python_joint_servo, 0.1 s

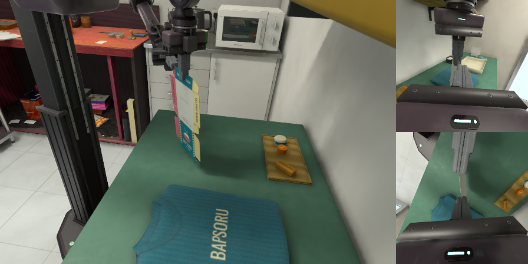R joints 102 10 -110 100 -70 8 35, 413 12 324, 0 0 -100, 58 82 0, 0. L joints -35 47 -23 125 -2 19 18, 355 58 332, 64 -77 -1, -77 -64 -1, 0. Torso joints 946. Base. Camera 724 -603 568, -33 78 -53, 91 41 4
right.servo_j([1.780, 0.169, -1.927, 1.753, -1.221, 0.140, 0.617])
right.gripper.move(0.000)
left.servo_j([-0.605, 0.820, -0.409, 2.179, -0.028, 0.330, 0.314])
left.gripper.move(0.000)
torso.move(0.946)
base.move(0.000, 0.000, 0.000)

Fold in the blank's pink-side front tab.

right.servo_j([1.825, 0.154, -1.973, 1.765, -1.170, 0.173, 0.253])
left.servo_j([-0.593, 0.779, -0.462, 2.194, -0.029, 0.283, 0.268])
